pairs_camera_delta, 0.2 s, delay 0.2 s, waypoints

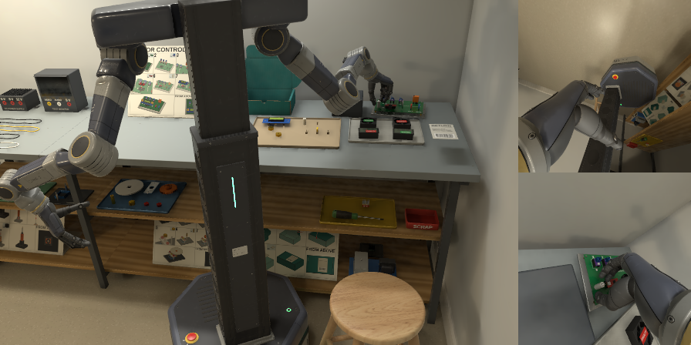R 479 -288 1840, 12 86 50, 85 -35 40, 29, tips 15 25 124, 24 68 125, 6 69 125, -10 41 65, -21 40 58. L -528 155 1394, 79 3 62, 2 -100 3, 96, tips 15 12 123, 21 -106 124, 4 -106 125, -13 -107 122, -28 -104 102. Base. Camera 1545, -6 -87 -50

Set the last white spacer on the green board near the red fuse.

R: position x=-3 y=-23 z=-13 grip=-1 thumb thumb_x=+0 thumb_y=+0 thumb_z=+0 index index_x=+0 index_y=+0 index_z=+0 middle middle_x=+0 middle_y=+0 middle_z=+0 ring ring_x=+0 ring_y=+0 ring_z=-1 little little_x=+0 little_y=-1 little_z=+1 | L: position x=+0 y=+0 z=+0 rotation rx=+0.4 ry=+0.5 rz=+0.1 | base forward=+0 left=+0 turn_left=+0.0
